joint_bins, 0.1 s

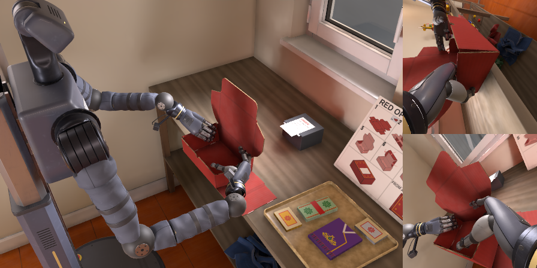R joints 8 16 0 85 100 -58 -6, 533 -125 861, -6 99 -16, 99 7 11, 96, tips 15 -12 123, 24 106 124, 7 106 126, -10 40 66, -21 40 59. L joints 22 32 -41 102 42 -42 -62, 563 100 797, 69 4 -72, -6 100 0, 18, tips 16 -40 122, 21 -75 125, 4 -72 124, -12 -71 121, -28 -73 109. Torso joints 685. Base. Camera 24 -1022 1808, 32 71 -63, 89 -45 -5

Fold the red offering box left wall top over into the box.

128 128 128 128 128 128 128 255 128 128 128 128 128 128 128 128 128 128 128 128 128 128 128 128 128 128 127 128 129 127 8 128 128 128 128 128 128 128 128 128 128 128 128 128 128 128 128 128 128 128
